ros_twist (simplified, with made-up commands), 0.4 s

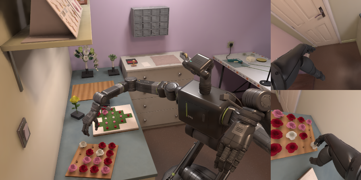R 551 -465 110, 1 0 -100, 99 11 1, 52, tips 15 13 124, 24 80 125, 6 80 125, -10 40 66, -21 39 60. L 454 330 420, 0 0 -100, -100 0 0, 96, tips 15 12 123, 21 -106 124, 4 -106 125, -13 -107 122, -28 -104 102. Base. Camera 1027 518 973, -58 -66 -48, -75 67 -3

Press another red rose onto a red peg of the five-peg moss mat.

right_twist: {linear: {x: 0.145, y: 0.154, z: -0.031}, angular: {x: 0.00, y: 0.04, z: -0.11}}
right_gripper: {position: 0.052}
right_thumb: {thumb_x: 0.000, thumb_y: 0.000, thumb_z: 0.000}
right_index: {index_x: 0.000, index_y: 0.000, index_z: 0.000}
right_middle: {middle_x: 0.000, middle_y: 0.000, middle_z: 0.000}
right_ring: {ring_x: 0.000, ring_y: 0.000, ring_z: 0.000}
right_little: {little_x: 0.000, little_y: 0.000, little_z: 0.000}
left_twist: {linear: {x: 0.001, y: 0.002, z: -0.001}, angular: {x: 0.00, y: 0.00, z: 0.00}}
left_gripper: {position: 0.096}
left_thumb: {thumb_x: 0.000, thumb_y: 0.000, thumb_z: 0.000}
left_index: {index_x: 0.000, index_y: 0.000, index_z: 0.000}
left_middle: {middle_x: 0.000, middle_y: 0.000, middle_z: 0.000}
left_ring: {ring_x: 0.000, ring_y: 0.000, ring_z: 0.000}
left_little: {little_x: 0.000, little_y: 0.000, little_z: 0.000}
cmd_vel: {linear: {x: 0.000, y: 0.000}, angular: {z: 0.000}}
